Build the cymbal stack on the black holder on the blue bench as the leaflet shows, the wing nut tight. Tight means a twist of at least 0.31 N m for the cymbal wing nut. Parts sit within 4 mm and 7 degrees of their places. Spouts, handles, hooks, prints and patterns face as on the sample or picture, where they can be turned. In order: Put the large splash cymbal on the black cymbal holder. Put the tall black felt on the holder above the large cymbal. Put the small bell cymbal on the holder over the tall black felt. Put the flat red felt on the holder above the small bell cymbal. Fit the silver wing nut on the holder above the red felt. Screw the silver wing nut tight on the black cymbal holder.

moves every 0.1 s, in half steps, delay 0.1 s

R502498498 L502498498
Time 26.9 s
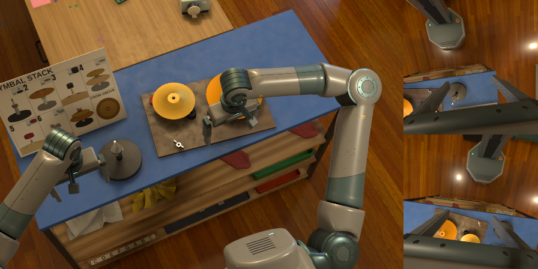C563 R527846432500600500409500459128e611794440 L425845388500600500409500458128e390792312

B504500500
B513500500
B526500500
B537500500
B545500500
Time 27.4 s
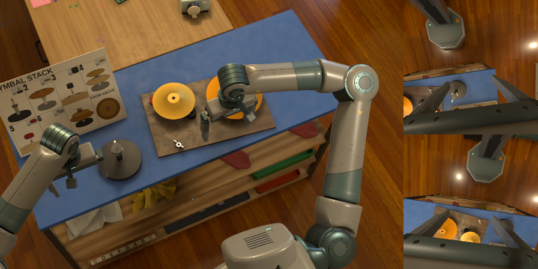C563 R524845440500600500409500459128e606794449 L421845396500600500409500458128e386792321

B549499500
B549499500
B543500500
B534500500
B523500500
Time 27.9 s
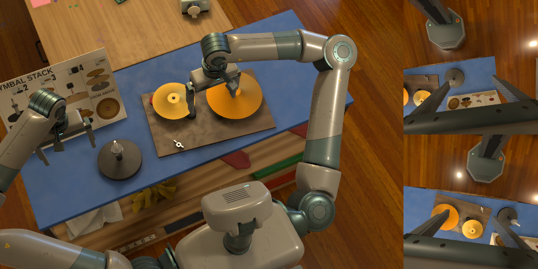C563 R514846463500600500409500459128e597793470 L411845419500600500409500459128e376792342

B511500500
L505496495
hold
hold
R501502504
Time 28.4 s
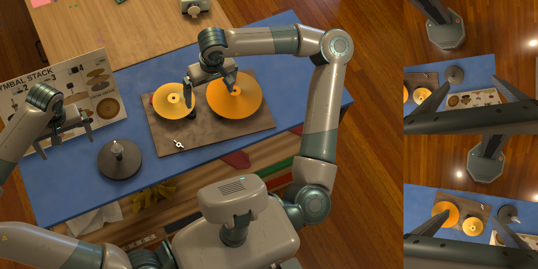C563 R513845464500600500409500459128e596793472 L411845420500600500409500459128e375792344

hold
hold
hold
hold
hold
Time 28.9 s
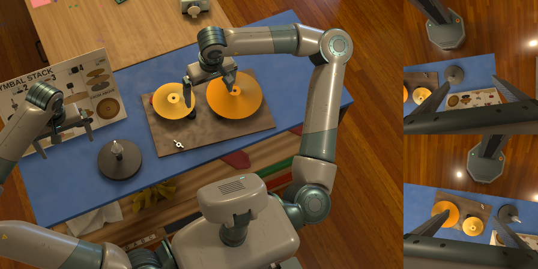C563 R513846465500600500409500459128e596794472 L410845420500600500409500458128e375792344

hold
hold
R511508507498508500500 L515506508500494498500
R520518517496516503500 L531514520500488498500
R537534533494528503500 L556530539497478494500
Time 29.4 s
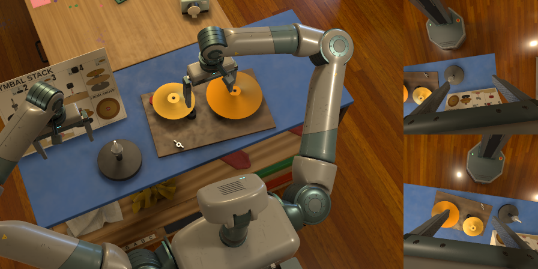C563 R513846465500600499408500460128e596794472 L411846421501600500410501457128e375792345

R548548546492536503483 L578542558497468492483
R558556555490544503500 L596554572497460490500e533488595
R562562558489548506500 L607560581497456490500e540490604
R562562558489550506500 L610564582497454490500e545494609
R562562558491550505500 L612564584496452488500e549500611
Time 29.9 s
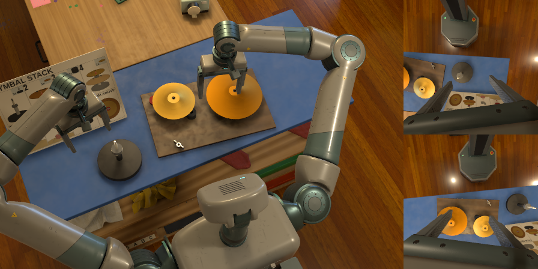C563 R524857476496600493401495489111e610804473 L429856435506600498424504435111e382790363

R562562558490550503500 L612564584496452488500e551506610
R560560559490548503500 L612564584496452486500e555510610
R560562559488548504500 L612566586496452488500
R560560559491548505500 L612564586498452488500
R560562559491550505500 L610564586498452488500
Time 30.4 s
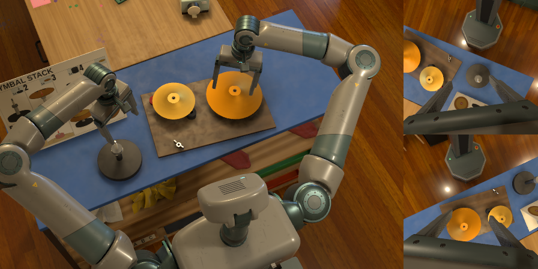C563 R536870488490599488403493522111e623814471 L451869452515599498449506414111e393791384

R560560561491550505500e550540483 L610564586498452488500e567528598
R558560561490550503500 L610564586496452488500e573530597
R558560561488550504500 L610564586496452488500e577532595
R556560561490550503500 L610564586498452488500e578536591
R558562561490550503500 L608564587498452488500e580542586
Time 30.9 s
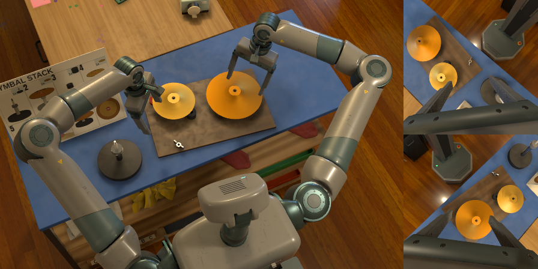C563 R547882500482597485416493554111e633821468 L473882469522598501480505402111e407796402

R556560559491550505500 L608564587498452488500e583544582
R558560559490548503500 L606564587498452488500e589546579
R558560561491550505500 L608564589498452488500e593552577
R558560561490550503500 L607562589498452488500e596554572
R558560561490550503500 L604562585498452488500e598558568
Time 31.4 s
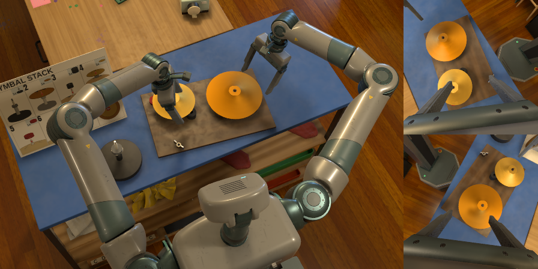C563 R559894512474595485439496579111e639828465 L494895486528596506512503401111e424805418

R556558559490548503500 L597558580498456488500e597556560
R549550552492540503500 L581546566499464490500
R538538541494532503500 L561534550499472492500
R523522525 L536518530501482496500
hold
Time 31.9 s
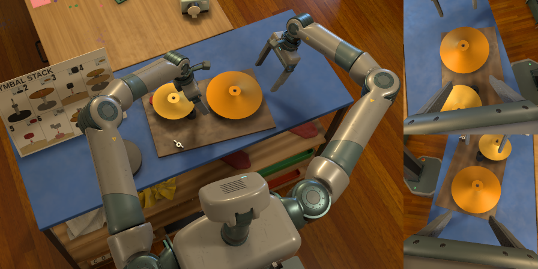C563 R568904522468594487461500592111e641832464 L510904499531594511535499406111e439813426

R502502502500504500500
L500498500
hold
hold
hold
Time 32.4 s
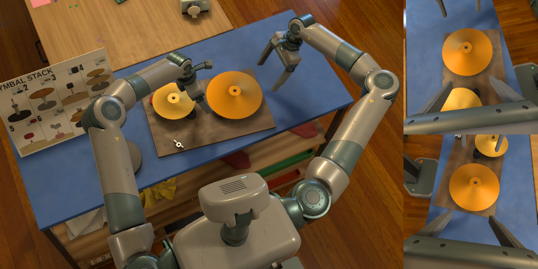C563 R569905523468594487463500593111e642833464 L510905500532594513537500407111e440813426

hold
R499494496 L497496494
R497494494
R497494494 L497496494
hold
hold
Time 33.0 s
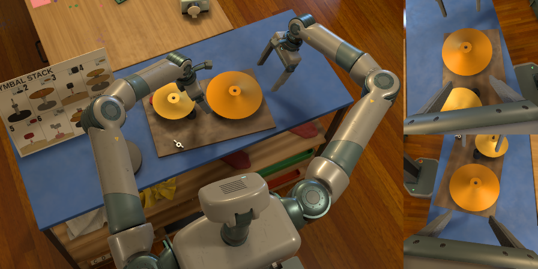C563 R568904522468594487463500593111e642832463 L510905499532594513537500407111e440813426

hold
R496512497 L504512499
R491530495 L510528503
R483554494 L519554506
R479570493 L524570511
R477574491 L526574511
